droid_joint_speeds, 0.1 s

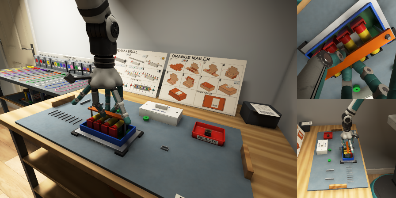R joints 3 35 110 1 35 9, 558 -19 107, 0 1 -100, 97 -23 -1, 19, tips 0 -15 150, 113 -37 129, 11 15 149, -10 15 149, -111 -36 131. Torso joints 796. Base. Camera 166 -254 338, 90 21 -38, 25 -97 5

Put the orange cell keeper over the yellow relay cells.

[0.00, 0.08, -0.01, 0.00, -0.07, 0.00, 0.98, 0.000, 0.000, 0.000, 0.000, 0.000, 0.000, 0.000, 0.000, 0.000, 0.000, 0.000, 0.000, 0.000, 0.000, 0.000, 0.000, 0.000, 0.000, 0.00]
